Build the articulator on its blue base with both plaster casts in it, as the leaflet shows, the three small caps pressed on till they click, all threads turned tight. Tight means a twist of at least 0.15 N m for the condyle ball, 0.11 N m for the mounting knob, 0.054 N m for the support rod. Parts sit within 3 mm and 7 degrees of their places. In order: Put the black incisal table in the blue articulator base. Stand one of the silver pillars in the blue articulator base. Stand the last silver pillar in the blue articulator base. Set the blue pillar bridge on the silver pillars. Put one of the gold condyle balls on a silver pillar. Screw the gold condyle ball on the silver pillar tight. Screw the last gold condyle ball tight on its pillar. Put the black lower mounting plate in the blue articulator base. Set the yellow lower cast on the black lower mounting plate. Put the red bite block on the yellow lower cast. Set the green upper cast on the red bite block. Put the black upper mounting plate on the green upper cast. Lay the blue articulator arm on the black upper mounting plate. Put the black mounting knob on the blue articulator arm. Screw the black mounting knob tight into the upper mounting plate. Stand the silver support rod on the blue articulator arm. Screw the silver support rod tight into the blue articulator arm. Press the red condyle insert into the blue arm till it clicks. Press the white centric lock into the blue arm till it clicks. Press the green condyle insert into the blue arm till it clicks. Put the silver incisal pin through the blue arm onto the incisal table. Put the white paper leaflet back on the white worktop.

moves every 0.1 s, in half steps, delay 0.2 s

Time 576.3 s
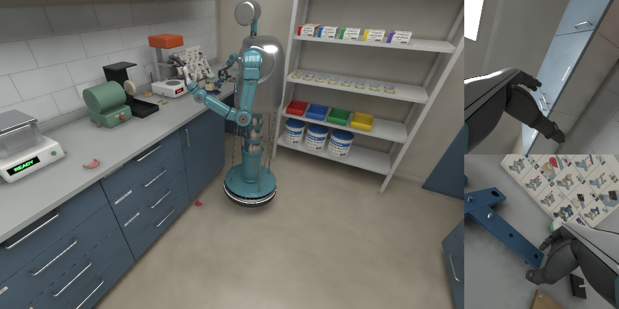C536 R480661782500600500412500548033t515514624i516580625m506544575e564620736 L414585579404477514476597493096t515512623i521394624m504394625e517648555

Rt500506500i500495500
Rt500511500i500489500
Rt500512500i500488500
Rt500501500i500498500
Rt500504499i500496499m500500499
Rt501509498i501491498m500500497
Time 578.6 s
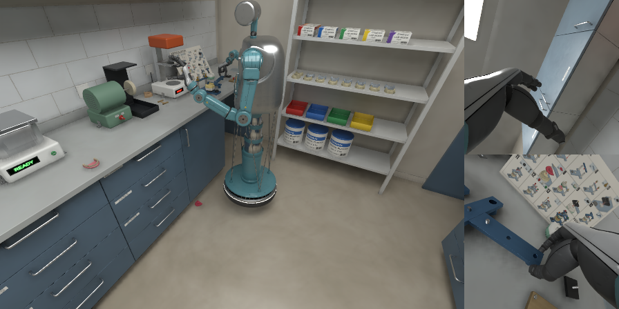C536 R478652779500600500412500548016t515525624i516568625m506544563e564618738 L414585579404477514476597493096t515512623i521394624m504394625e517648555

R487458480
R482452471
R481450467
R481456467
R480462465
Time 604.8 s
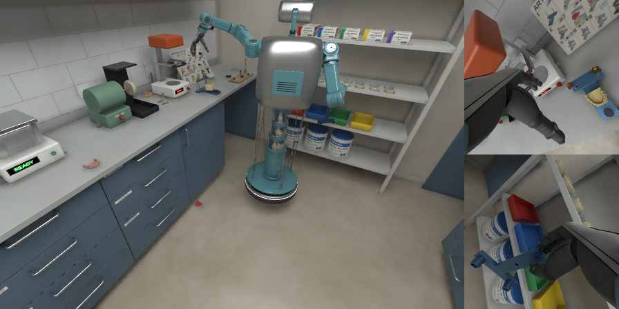C536 R699680681524596517486486598024t515526624i524565625m506566625e660632587 L442589700522594475592471472096t515512623i523394624m506394625e514558727

B529532477
B535538472
B539542468
B541544466
B542545466
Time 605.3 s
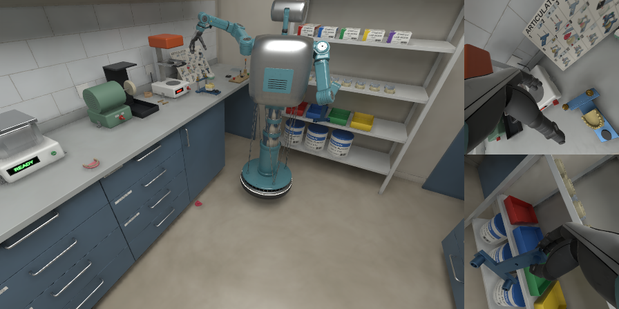C536 R690680689525596515494486599024t515526624i524565625m506566625e640632601 L434589730520594474589471464096t515512623i523394624m506394625e509558754

B541544467
B539542469
Rt504528490m499484493 B534537472
B528531477
B521523482
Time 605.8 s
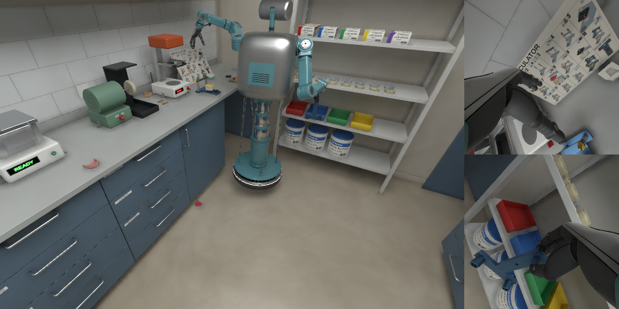C536 R677680704527596511507487599024t515526624i524565625m506566625e617632621 L429589777516594471584471453096t515512623i523394624m506394625e506558790

B513515488
B505506495
hold
hold
hold
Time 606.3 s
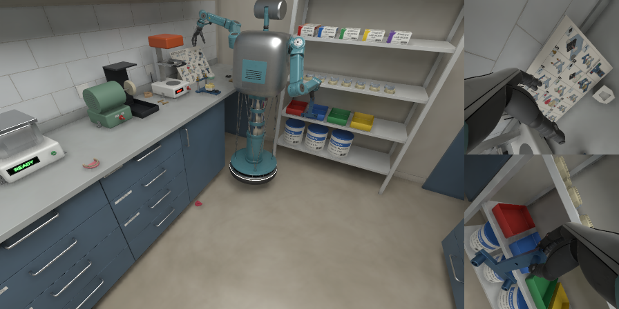C536 R672680709528596510512487598024t516526624i524565625m506565625e610632628 L428590795515594470581471449096t515512623i523394624m506394625e506558800

hold
L493502504t500498501i500505501m500502500
L489500505t500493501i500511501m500508500
L480502510t500488501i501514501m500512500
L470504516t500487501i501512500m500512500
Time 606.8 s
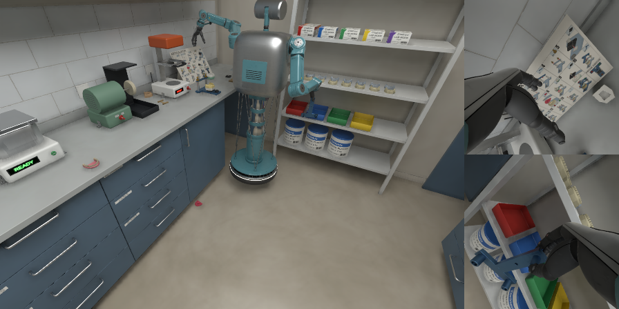C536 R673680709528596510512487598024t516526624i524565625m506565625e611632628 L428589794515594470581471449096t515511623i523398625m506395625e505558800

L458504524i500511500m500512500
L450504529i500510500m500512500
L444504531t500497498i500504500m500511500
L442504532t500492499i500503500m500505500
Rt502529490m499485493 L442506532500498500500t500498500i500501500m500501500
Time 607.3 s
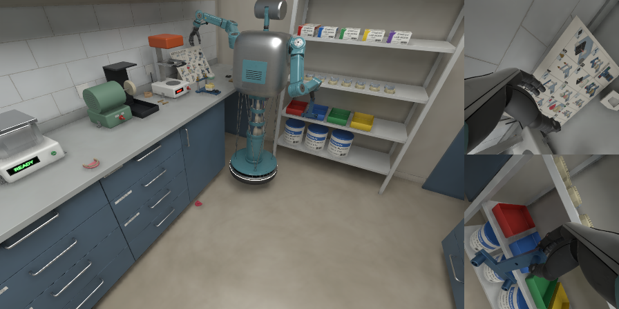C536 R673680709528596510512487598024t516526624i524565625m506565625e611632628 L417590800515594470581471449065t515496625i524418626m506415625e494558799

L444506531t500493500i500506499m500505499
L445506530t500498500i500501500m500501500
L447504529t500496500
L455502526t500498500
L465502520
